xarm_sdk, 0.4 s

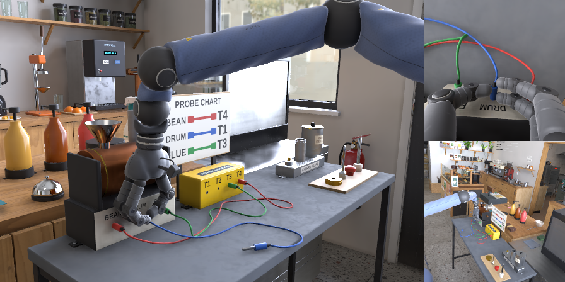R 842 127 46, 11 2 -99, -19 98 0, 6, tips 0 -16 158, 15 12 159, -15 14 159. Base. Camera 87 552 397, 76 -63 -19, -64 -77 1
arm.set_servo_cartesian([841.6, 126.5, 45.9, 179.7, 6.2, -169.2])
arm.set_gripper_position(36)
arm.move_thumb(0.0, -15.9, 157.9)
arm.move_index(15.2, 12.3, 158.9)
arm.move_middle(-15.2, 13.8, 159.2)
base.move(0.0, 0.0, 0.0)

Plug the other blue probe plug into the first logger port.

arm.set_servo_cartesian([841.0, 126.4, 46.0, 179.8, 6.3, -169.1])
arm.set_gripper_position(118)
arm.move_thumb(0.0, -22.9, 159.0)
arm.move_index(15.2, 21.7, 159.9)
arm.move_middle(-15.2, 20.6, 159.7)
base.move(-0.1, 0.0, 0.0)
